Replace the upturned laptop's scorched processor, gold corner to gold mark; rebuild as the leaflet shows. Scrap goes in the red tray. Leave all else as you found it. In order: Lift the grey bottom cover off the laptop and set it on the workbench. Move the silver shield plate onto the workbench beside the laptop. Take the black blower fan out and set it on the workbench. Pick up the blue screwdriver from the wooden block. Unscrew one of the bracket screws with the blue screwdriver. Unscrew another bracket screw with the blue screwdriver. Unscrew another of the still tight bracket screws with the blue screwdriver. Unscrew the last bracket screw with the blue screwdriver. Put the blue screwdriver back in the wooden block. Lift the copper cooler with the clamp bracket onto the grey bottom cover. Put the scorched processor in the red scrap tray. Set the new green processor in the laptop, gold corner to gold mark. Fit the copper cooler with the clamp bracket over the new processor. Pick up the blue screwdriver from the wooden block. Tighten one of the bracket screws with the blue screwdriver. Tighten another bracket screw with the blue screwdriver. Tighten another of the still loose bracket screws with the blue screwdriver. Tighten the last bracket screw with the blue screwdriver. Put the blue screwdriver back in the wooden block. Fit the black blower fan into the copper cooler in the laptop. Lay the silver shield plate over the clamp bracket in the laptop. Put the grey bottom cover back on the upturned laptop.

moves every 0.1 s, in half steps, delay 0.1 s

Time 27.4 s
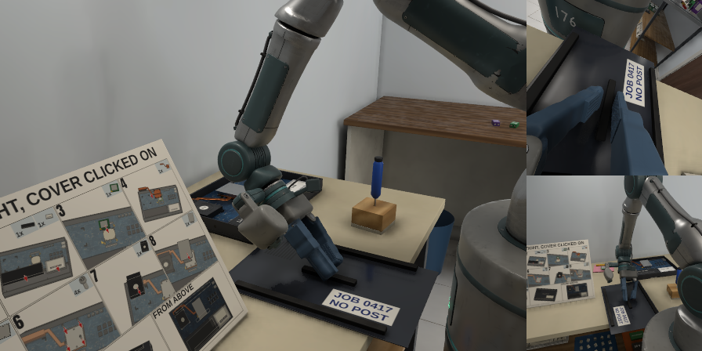C519 R529606433559566453449485415019e535481449

hold
hold
R503498501
R503494501
R503480501
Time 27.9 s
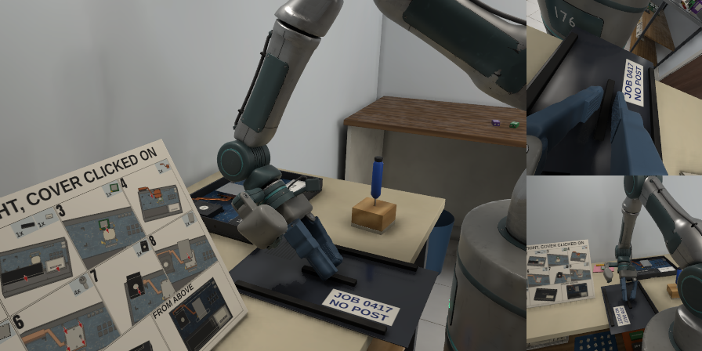C519 R529606433559566453449485415019e535481448

R498468507501502502500
R488470526503502507500
R477480552507502512500
R462488579512502519500
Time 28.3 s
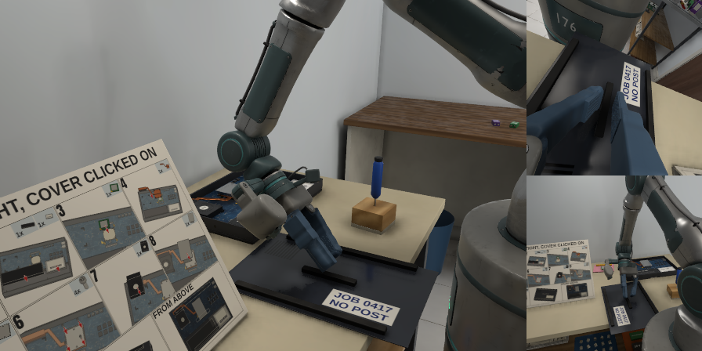C519 R528601435557567453449484416019e538477449

R454492596515504522540
R450494605515504526540
R450494607516504526540
R451494605517504528540
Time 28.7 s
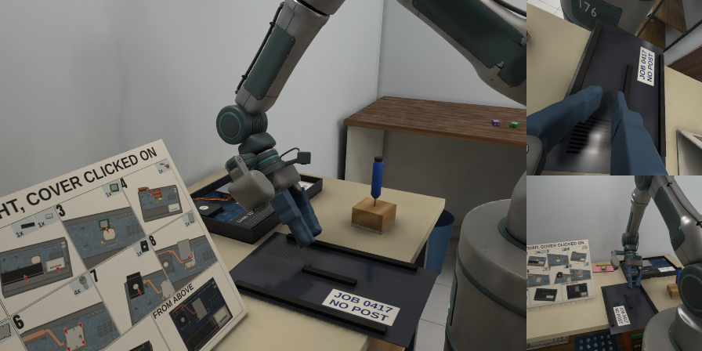C519 R519600452546578458449484415027e543475455

R449494605519504527517
R449494604517504527500
R447494606517504525500
R448494606517506525500
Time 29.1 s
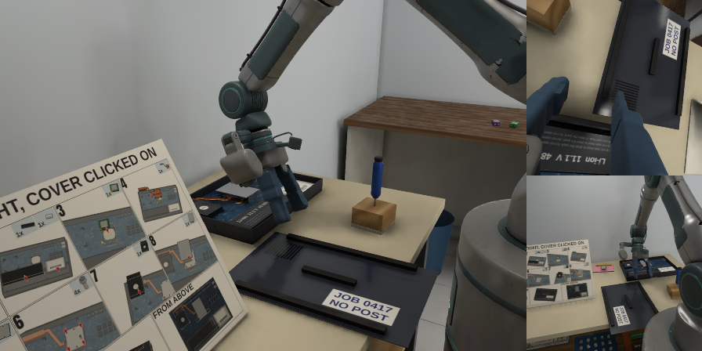C519 R508599474529589466449484415068e547474461

R446492606518506527500
R449492604517504527500
R448492606517504527500
R449494603517504527500
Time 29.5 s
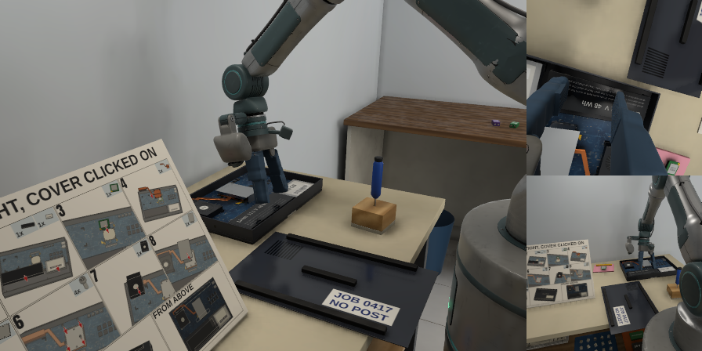C519 R498597495512596475449485415068e550475468

R451492596516504525500
R461494577514504520500
R473496553511504515500
R486496524
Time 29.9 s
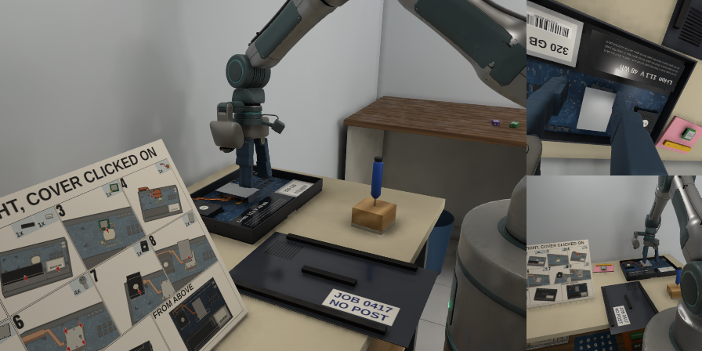C519 R489596514496599484449485415068e552479474

hold
R499498498
hold
R502498499
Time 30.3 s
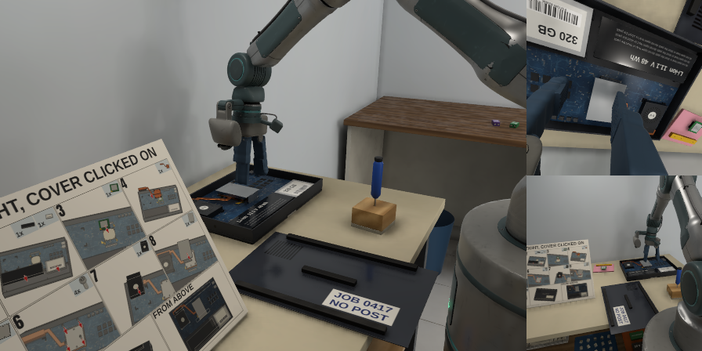C519 R487596517493599487449485415068e552479475

hold
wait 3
R500500496
R492508484
R485518472
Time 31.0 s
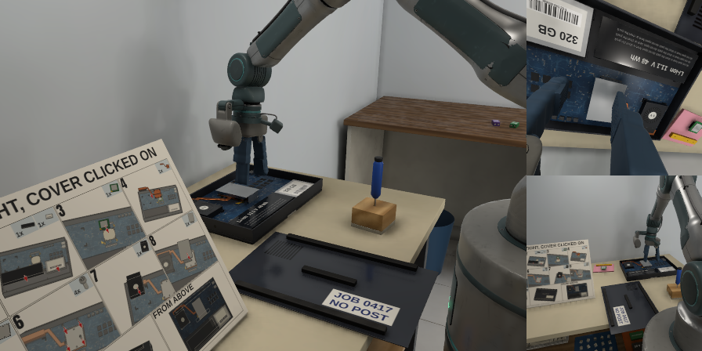C519 R487596518493599487449485415068e552479475

R484524470
R487526478501500502500
R494522490
R501514497
